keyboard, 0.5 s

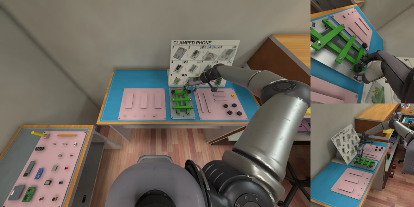R 228 544 425, 1 100 0, -97 1 23, 27, tips 11 19 104, 20 59 106, 5 59 105, -8 34 52. Base. Head 0 59. Camera 602, 0 86 51, 100 0 0

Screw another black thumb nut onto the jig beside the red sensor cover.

> q18 x22 thumb 0 7 -2 index -1 -1 -1 middle -1 -4 -1 ring 0 0 -2
